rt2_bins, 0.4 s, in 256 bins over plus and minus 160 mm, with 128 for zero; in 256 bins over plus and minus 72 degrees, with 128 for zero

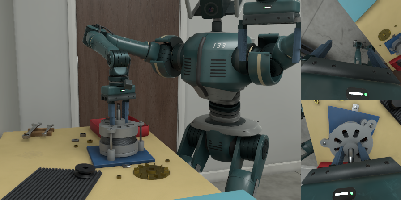R 420 -152 126, 1 0 -100, 98 -20 1, 40. L 454 352 356, 0 0 -100, 0 -100 0, 110. Base. Camera 1206 612 381, -77 -61 -17, -62 78 1

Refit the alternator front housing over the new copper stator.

0 128 128 119 128 128 128 184 128 128 128 128 128 128 0 128 128 128
